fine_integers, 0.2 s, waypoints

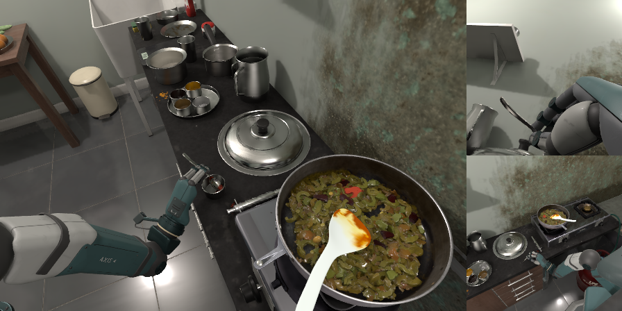R 195 633 53, 4 97 -23, 32 20 92, 0, tips 15 40 123, 21 53 125, 4 52 123. Camera 482 286 589, -32 58 -74, 92 38 -10
19478,63310,5284,-4217,-22994,-18351,0,1546,3960,12348,2077,5298,12470,397,5163,12310

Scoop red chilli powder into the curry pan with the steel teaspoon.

19053,63683,5529,-3693,-24123,-18936,38,1553,5068,11947,2014,4404,12105,443,4628,11985
